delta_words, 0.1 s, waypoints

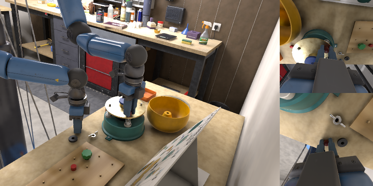R -184 556 688, 0 100 0, 13 0 -99, 17. L 15 445 682, 0 100 0, -66 0 -75, 17. Camera 572, 6 47 88, 99 -12 0

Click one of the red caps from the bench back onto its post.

R right 0 tipright 1 close 17 L up 2 tipaway 0 open 19
